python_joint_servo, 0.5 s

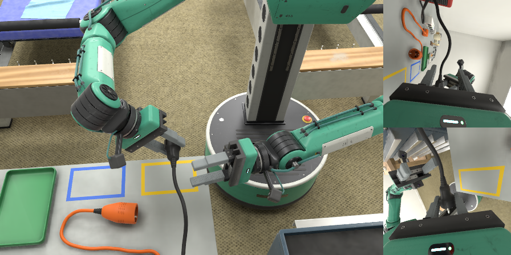R joints 39 61 -26 89 109 -98 16, 553 -406 146, -9 67 -74, 4 -74 -67, 36. L joints 64 -6 -87 64 55 9 99, 632 -352 157, 30 -95 5, -2 5 100, 54. Torso joints 603. Camera 1024 -370 802, -62 1 -78, 1 100 0
right.servo_j([0.678, 1.067, -0.458, 1.546, 1.909, -1.709, 0.280])
right.gripper.move(0.036)
left.servo_j([1.124, -0.103, -1.512, 1.124, 0.966, 0.157, 1.727])
left.gripper.move(0.054)
torso.move(0.603)

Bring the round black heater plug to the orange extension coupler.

right.servo_j([0.649, 0.986, -0.393, 1.344, 2.173, -1.774, 0.150])
right.gripper.move(0.026)
left.servo_j([1.138, -0.145, -1.644, 1.050, 0.919, 0.462, 1.855])
